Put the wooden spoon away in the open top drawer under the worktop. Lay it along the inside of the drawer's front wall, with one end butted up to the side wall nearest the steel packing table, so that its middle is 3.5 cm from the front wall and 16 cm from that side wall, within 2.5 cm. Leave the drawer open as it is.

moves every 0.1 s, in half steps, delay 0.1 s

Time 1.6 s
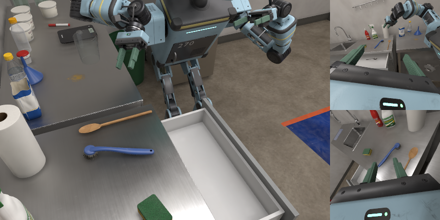C544 R463631436477557421415528545044e411611521 L582623508417507445452541578110e652688561

R499544496524526488500
R499544496522528489500
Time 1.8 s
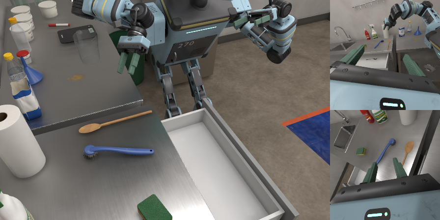C544 R463636435472565429422527556044e414607519 L582623508417507445452541578110e652688561

R500544498522528489500
R500544498524526490500
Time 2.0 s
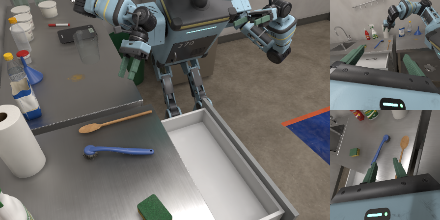C544 R463641435468571438429525566044e418604516 L582623508417507445452541578110e652688561

R500544498524526490500
R500546500522528489500
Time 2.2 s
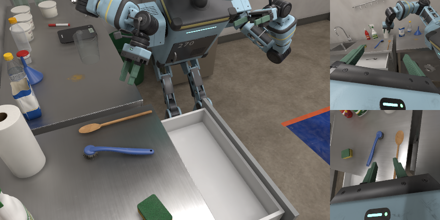C544 R463645435465578448437521575044e422602513 L582623508417507445452541578110e652688561

R502544501522528489500
R502542500522526489500
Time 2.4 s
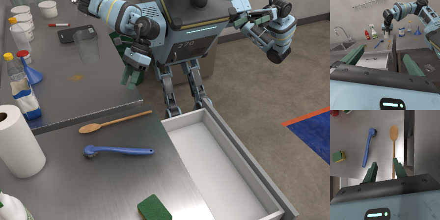C544 R463651435463583459447517583044e425601510 L582623508417507445452541578110e652688561

R502534500519522491500
R500526500513516493500
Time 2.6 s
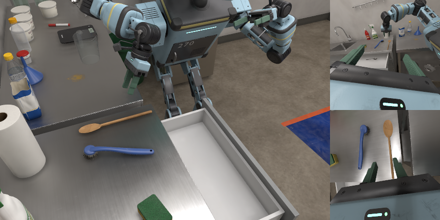C544 R463655435463588469455512589044e428601507 L582623508417507445452541578110e652688561

R500514502507508496500
R499506502504504499500
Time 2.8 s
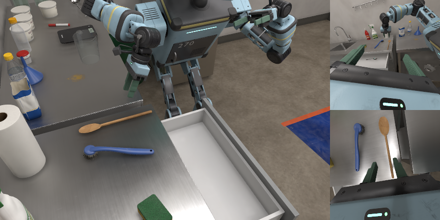C544 R463657435464590475460510591044e430602505 L582623508417507445452541578110e652688561

R500502500
hold
